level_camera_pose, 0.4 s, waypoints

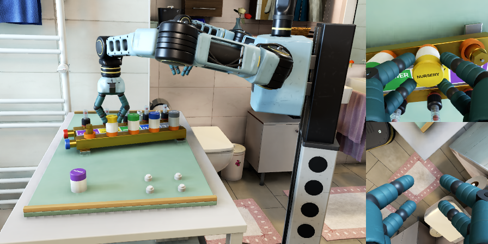R -1 244 1497, 0 100 0, -85 0 52, 29, tips 19 -23 131, 19 23 131, -19 22 131, -19 -22 131. L -217 316 994, 0 100 0, -97 0 -24, 28, tips 20 23 131, 19 -22 131, -19 -21 131, -19 22 131. Base. Camera 432, 1 31 95, 100 -4 0
R500561624500600500415500552029t500500500i500500500m500500500r500500500 L446579499500600500403500476028t500500500i500500500m500500500r500500500 B500500500

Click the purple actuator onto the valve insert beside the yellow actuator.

L445573487500600500403500476029t499500500i500499500m500498501r500501500
